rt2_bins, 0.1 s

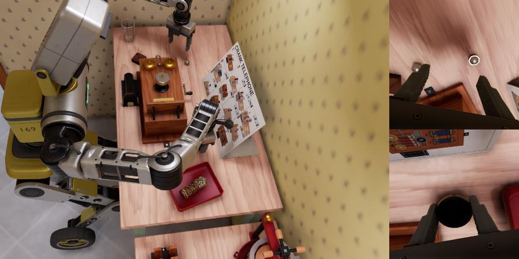R 488 -88 769, 0 0 -100, 14 -99 0, 46. L 460 372 841, 0 0 -100, 78 -62 0, 73. Base. Camera 260 -723 1844, 17 54 -83, 98 -15 10

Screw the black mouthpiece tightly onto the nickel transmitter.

0 128 131 142 128 128 136 172 128 128 128 128 128 128 87 128 128 128
